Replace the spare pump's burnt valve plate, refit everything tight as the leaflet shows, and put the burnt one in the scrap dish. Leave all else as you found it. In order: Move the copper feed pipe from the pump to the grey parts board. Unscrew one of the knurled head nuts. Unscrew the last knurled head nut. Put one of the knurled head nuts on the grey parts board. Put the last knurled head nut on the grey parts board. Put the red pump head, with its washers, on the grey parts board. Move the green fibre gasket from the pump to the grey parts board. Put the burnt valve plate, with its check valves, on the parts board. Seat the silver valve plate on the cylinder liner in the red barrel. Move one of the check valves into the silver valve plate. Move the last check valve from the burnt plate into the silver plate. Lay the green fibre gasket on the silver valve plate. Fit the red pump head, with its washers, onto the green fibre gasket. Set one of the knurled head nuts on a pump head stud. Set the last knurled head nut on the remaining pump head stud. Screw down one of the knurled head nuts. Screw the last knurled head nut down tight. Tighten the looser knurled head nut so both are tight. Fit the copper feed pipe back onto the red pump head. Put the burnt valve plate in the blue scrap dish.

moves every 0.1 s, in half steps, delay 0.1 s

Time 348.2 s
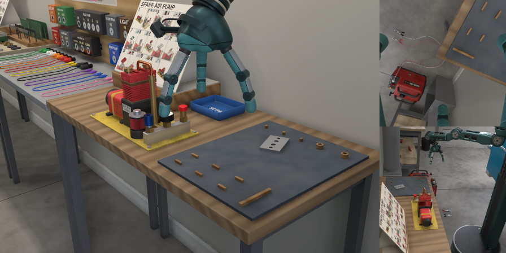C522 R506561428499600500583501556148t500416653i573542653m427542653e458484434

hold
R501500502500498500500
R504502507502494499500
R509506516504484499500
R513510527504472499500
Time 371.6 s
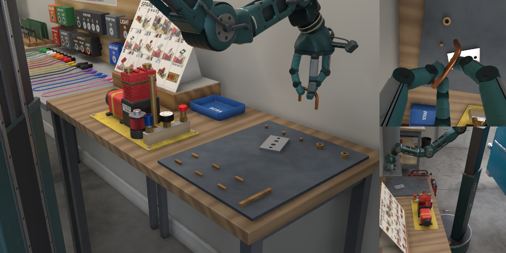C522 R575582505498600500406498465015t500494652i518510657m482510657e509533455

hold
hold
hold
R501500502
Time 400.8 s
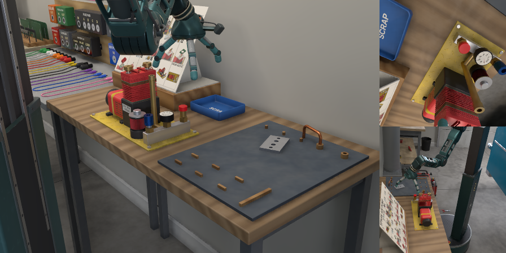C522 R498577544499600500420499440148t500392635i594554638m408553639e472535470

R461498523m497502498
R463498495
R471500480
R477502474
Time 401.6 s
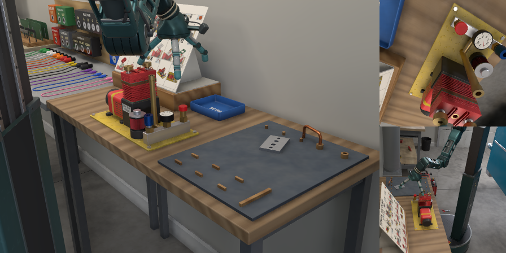C522 R488576541500600501420500441148t500392635i594554638m403556635e468539467

R534504483m504498503
R539504496
R545502515m504498502
R544500532
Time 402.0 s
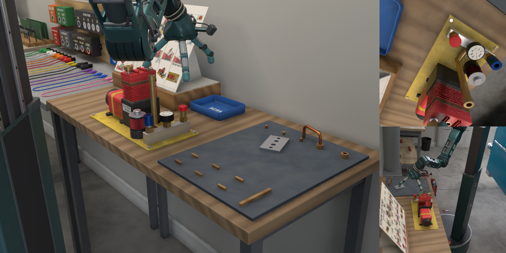C522 R495577538499600500422499437148t500392635i594554638m404555636e471539466

R518500551m504498502
R481504552m499501499
R462500527m497502498
R462498493
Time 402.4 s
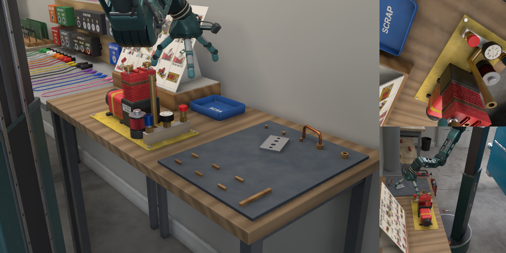C522 R494577548500600499420499440148t500392635i594554638m408553639e471533473

R469498476
R477498474
R476502476m498501498
R475502481
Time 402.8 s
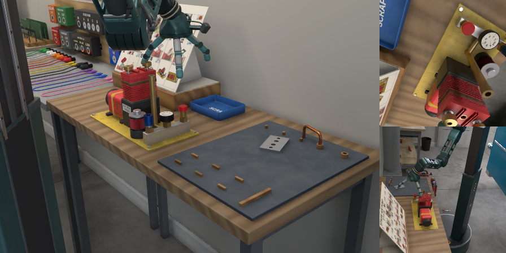C522 R488577545500600500419500442148t500392635i594554638m405555637e467536470

R486500488m501500500
hold
Rm499501499
hold
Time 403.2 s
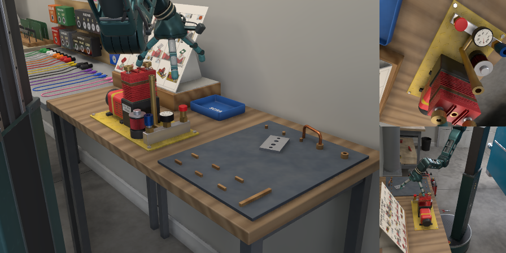C522 R486577543500600500420500440148t500392635i594554638m407554638e467537469

hold
hold
R499498496
R499498496
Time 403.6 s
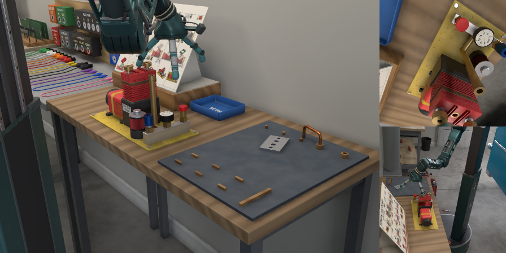C522 R486577543500600500420500440148t500392635i594554638m406554638e467537469

hold
hold
R512500490
R521500479
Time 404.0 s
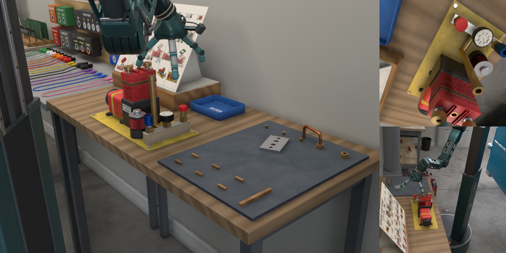C522 R487577542500600500420500440148t500392635i594554638m406554638e467537468

R524500476
R529500478
R531500486
R533500498
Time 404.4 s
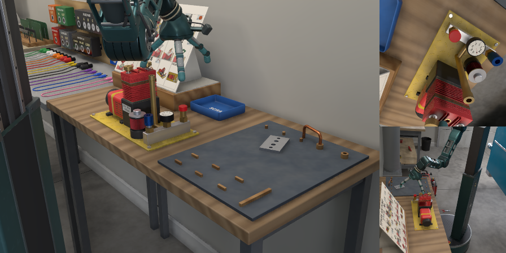C522 R492576538500600500421500439148t500392635i594554638m406554638e469540465

R538502513
R537500530
R508500546
R477500547
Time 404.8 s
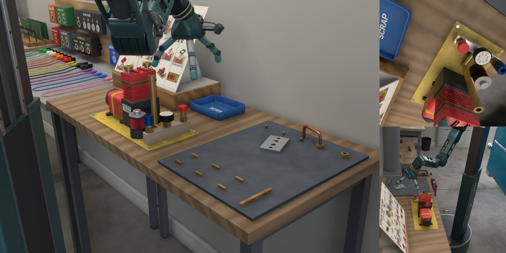C522 R498577543499600500420499440148t500392635i594554638m406554638e472536470

R462498525
R463498497
R471500480
R477500474
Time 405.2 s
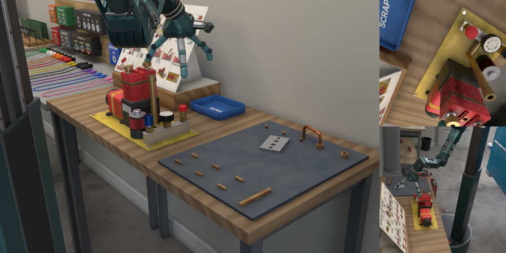C522 R490576546500600501419500441148t500392635i594554638m405555637e469535471

R476502476
R478504482
R487502492
hold
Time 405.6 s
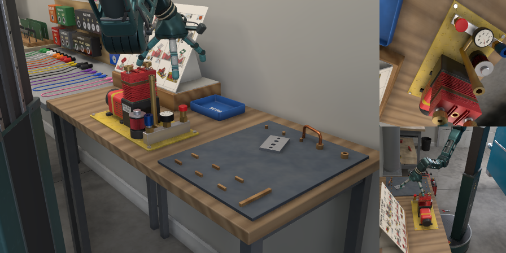C522 R486576543500600500420500440148t500392635i594554638m406554638e467537469

hold
hold
hold
hold
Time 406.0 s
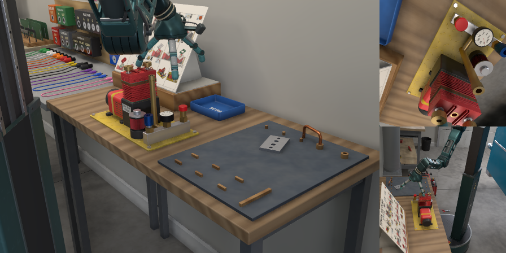C522 R486577543500600500420500440148t500392635i594554638m406554638e467537469

R499482498
R500464500
R500458500
R500462500
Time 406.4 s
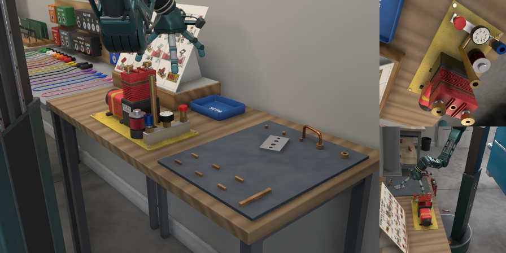C522 R486571543500600500420500440148t500392635i594554638m406554638e467536471

R500476500
hold
hold
hold
hold
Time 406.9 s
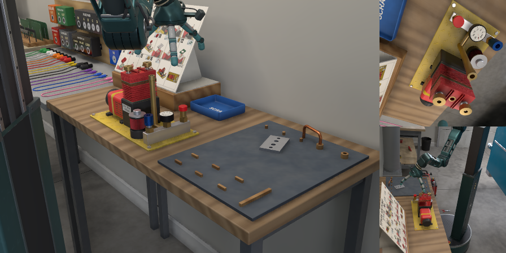C522 R486568543500600500420500440148t500392635i594554638m406554638e467535471

hold
R501502502
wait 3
Rt500501502i499500501m500500501
Rt500506507i494497505m505497505
Rt500515512i487492510m514492510
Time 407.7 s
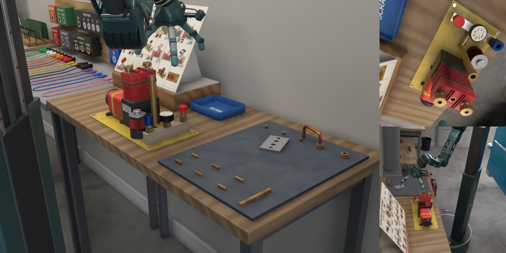C522 R486568543500600500420500440148t500393637i593554639m406554639e467535472

Rt500521514i482489512m519489513
Rt500518511i484491510m516491510
Rt500510506m510494506
hold
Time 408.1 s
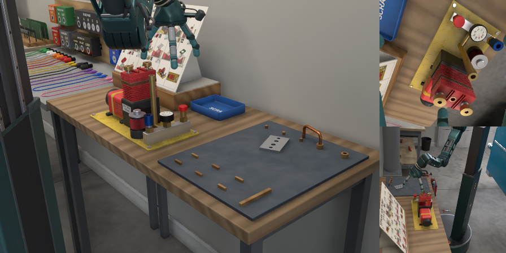C522 R486568543500600500420500440148t500415652i575543651m425543651e467535472

hold
hold
R482498510500514500500t500505500i494497500m506497500
R464496518500528500500t500511500i490494500m510494500
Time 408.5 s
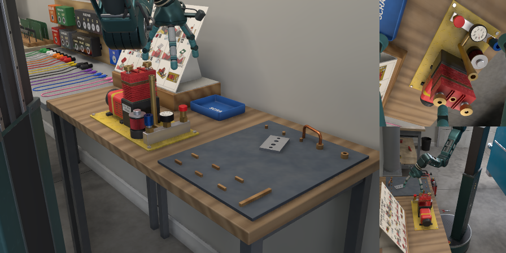C522 R484568544500600500418500443148t500417653i572542652m428541652e466534473

R457496522500534500500t500511500i489494500m510494500
R457496522500534500500t500509500i490494500m510494500
R456496520500532500500t500506500i490494500m510494500
R458496520500532500500t500505500i489494500m510494500
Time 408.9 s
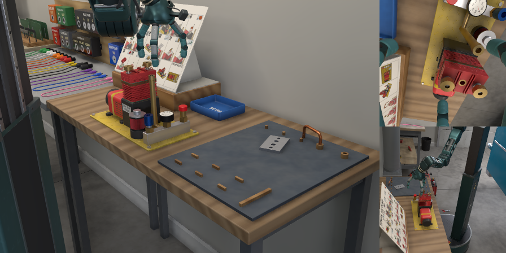C522 R475567549500600500406500466120t500430653i558534652m442534652e460527479

R459496521500534500500t500506500i490494500m510494500
R460496519500530500500t500507500i490494500m510494500
R474498512500518500500t500508500i489494500m510494500
Rt500508500i490494500m510494500
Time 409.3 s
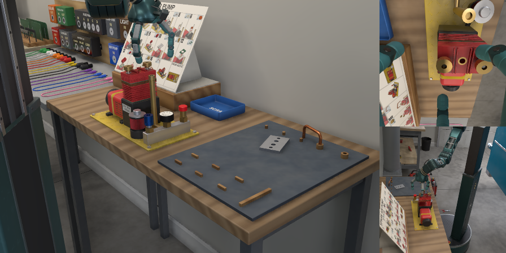C522 R467567553500600500401500486095t500438653i546526652m454527652e456519485

Rt500509500i490494500m510494500
Rt500509500i490494500m510494500
Rt500509500i490494500m510494500
Rt500510500i490494500m510494500
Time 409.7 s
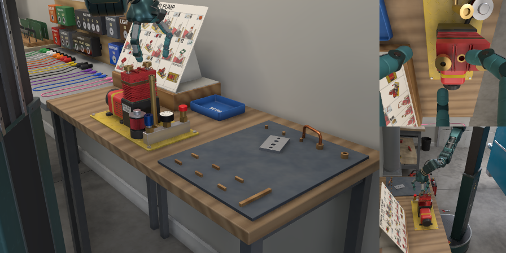C522 R467566553500600500401500486069t500450653i534520653m466520653e456519485

Rt500512500i490494500m511494500
Rt500512500i496497500m504497500
Rt500513500i496498500m504497500
Rt500507499
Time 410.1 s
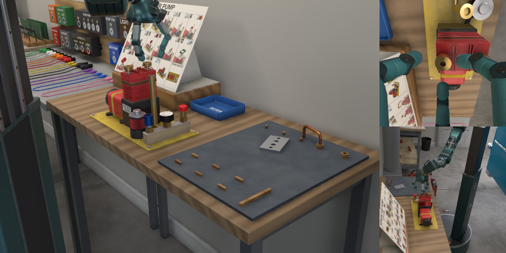C522 R467566553500600500401500486047t500464653i526515653m474515653e456519485

Rt500511496i483490493m517490493
Rt500504500i499499500m501499500
R500502500t500507498i492496497m508496497
R500512500t500498502i507504503m493504503
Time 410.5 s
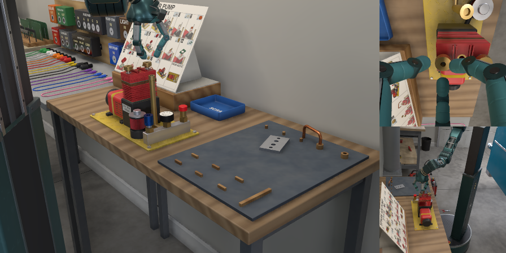C522 R467567553500600500401500486030t500473651i518511651m482511651e456519485

R497522499t500500501
R497526499
R498524501
R500514500
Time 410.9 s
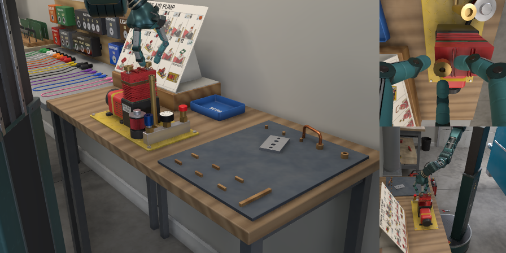C522 R467572553500600500401500486037t500473652i523513652m477513652e456520485

hold
hold
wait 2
Rt500503500i497498500m503498500
Rt500505500i496498500m504498500
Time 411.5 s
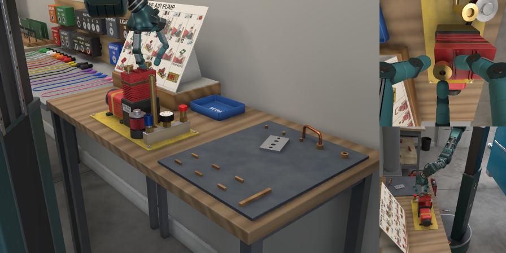C522 R467572553500600500401500486036t500473652i523513652m477513652e456520485

Rt500505500i496498500m504498500
Rt500505500i496498500m504498500
Rt500505500i496498500m504498500
Rt500505500i496498500m504498500
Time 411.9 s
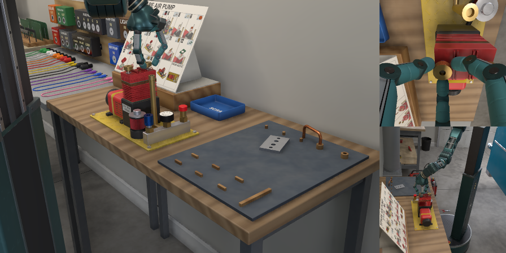C522 R467572553500600500401500486024t500480652i518510653m482510653e456520485

Rt500505500i496497500m504497500
Rt500502499i497498499m503498499
Rt500506497i492495496m508495496
Rt500510495i487493493m513493493
Rt500511495i486492492m514492492
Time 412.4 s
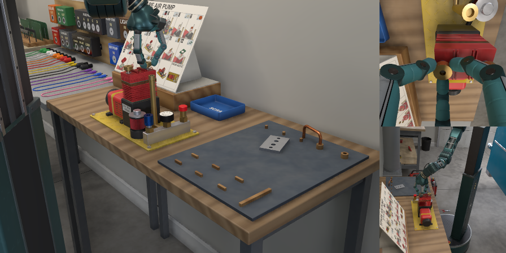C522 R467572553500600500401500486021t500482652i516509653m484509653e456520485

hold
Ri487493493
hold
hold
R500496500
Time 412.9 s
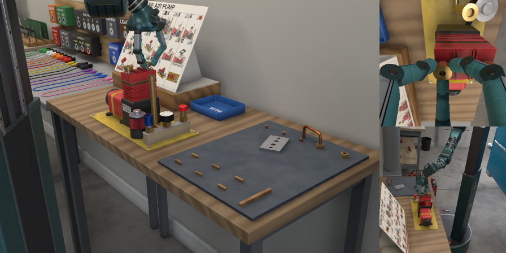C522 R467572553500600500401500486020t500482652i516509652m484509652e456520485

R500492500
R500488500
R500486500
R500484500
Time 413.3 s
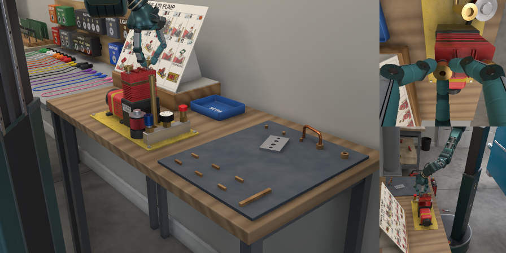C522 R467571553500600500401500486020t500482652i516509652m484509652e456520485

R500484500
R500490500
hold
hold
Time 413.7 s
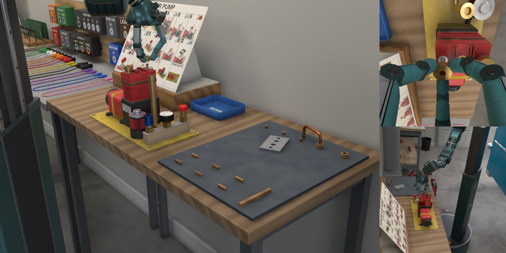C522 R467568553500600500401500486020t500482652i516509652m484509652e456519485

R517490476
R537484451
R554490431
R561500420
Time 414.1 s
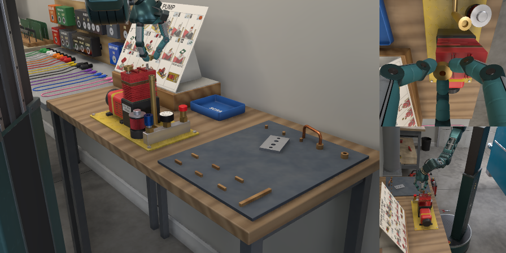C522 R472566546500600501401500486020t500482652i516509652m484509652e459528478

R565506414
R565510414
R562522418
R559536421
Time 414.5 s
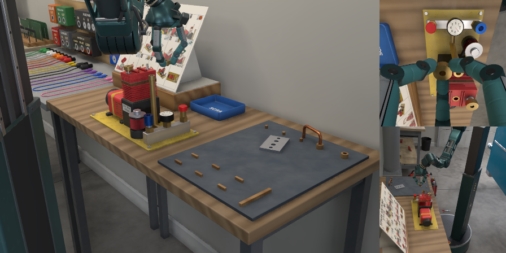C522 R486568527500600501401500486020t500482652i516509652m484509652e466541464

R556552426
R554564431
R550570434
R549572436
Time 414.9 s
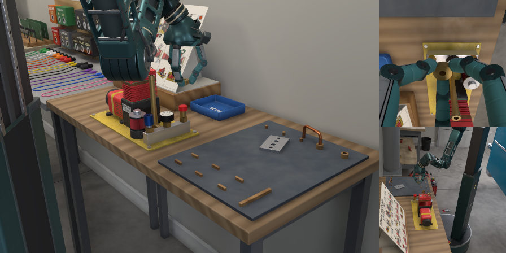C522 R498580511499600500401500486020t500482652i516509652m484509652e469550447

R549572436
R549572436
R549572434
R549572434
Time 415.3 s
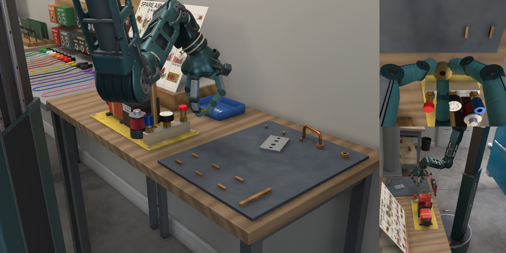C522 R509596497499600500401499486020t500482652i516509652m484509652e469554433

R549572436
R547568441
R530550461
R512530484
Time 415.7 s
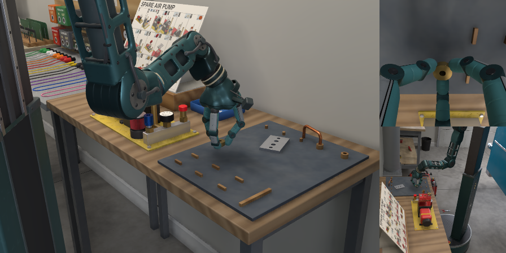C522 R518611484499600500401499486020t500482652i516509652m484509652e468556424

R503520495
R501516497
R500508500
R500502500
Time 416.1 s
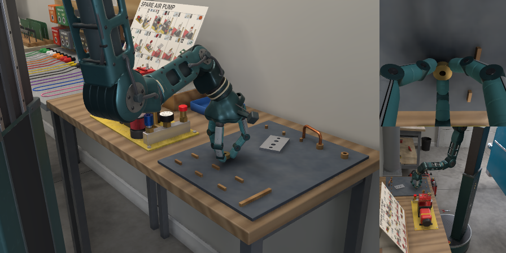C522 R519615483500600500401500486020t500482652i516509652m484509652e468556424

hold
hold
Rt500508497i491495496m510493495
Rt500503499i497498499m503498499
Rt500499500i501500500m499500500
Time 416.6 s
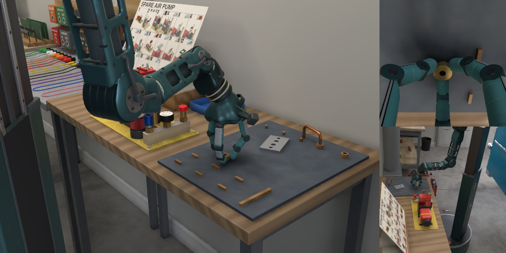C522 R519616483500600500401500486020t500482652i516509652m484509652e468556424

Rt500499500m499501500
Rt500498500i501501500m499501500
Rt500498500i502501500m498501500
Rt500494500i505503500m495503500
Rt500493500i506503500m494503500
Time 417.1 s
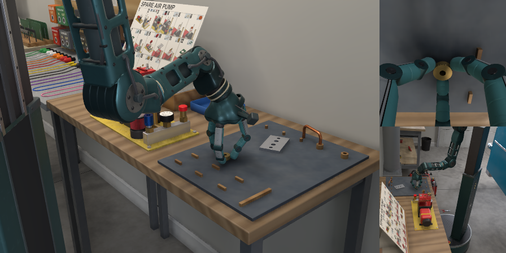C522 R519615483500600500401500486028t500478653i519511653m481511653e468556424

hold
hold
hold
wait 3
R499478503
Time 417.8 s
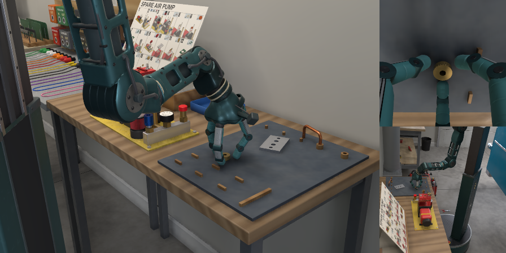C522 R519615483500600500401500486038t500473653i524514653m476514653e468556424

R496456508
R484442522
R472438536
R463436549
